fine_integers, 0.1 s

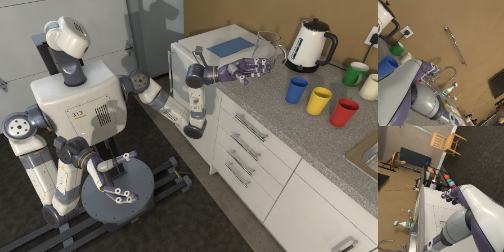R 502 -4 279, 54 83 15, 82 -48 -30, 96, tips 15 -12 123, 21 106 124, 4 106 125, -13 107 122, -28 104 102. L 474 484 405, 98 8 17, 11 -98 -16, 96, tips 15 12 123, 21 -106 124, 4 -106 125, -13 -107 122, -28 -104 102. Base. Camera 872 -85 830, -56 41 -72, 59 81 1
50228,-420,27854,-15073,-5379,-14891,9600,1492,-1200,12307,2113,10564,12424,394,10632,12533,-1256,10667,12163,-2814,10435,10223,47381,48354,40499,-19052,765,-22552,9600,1502,1196,12309,2111,-10563,12424,399,-10617,12531,-1257,-10691,12154,-2816,-10436,10223,0,0,0

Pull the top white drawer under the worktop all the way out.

50211,-372,27856,-15077,-5383,-14889,9600,1492,-1200,12307,2112,10562,12425,393,10631,12533,-1256,10666,12164,-2814,10434,10224,47367,48407,40481,-19053,760,-22554,9600,1502,1196,12309,2111,-10563,12424,399,-10617,12531,-1257,-10692,12153,-2816,-10436,10223,2,-223,684
